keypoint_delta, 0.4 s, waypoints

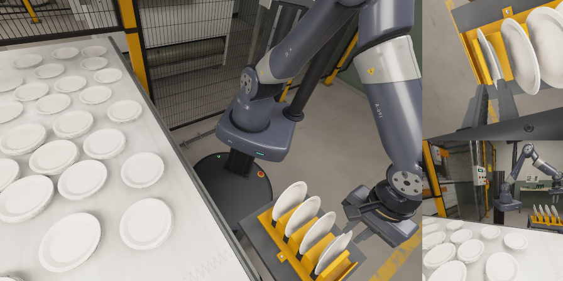R 381 478 142, 6 99 -12, -50 13 86, 15. Camera 1438, 6 75 65, 100 -8 0

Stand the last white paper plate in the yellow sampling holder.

R517443516525493458476506543
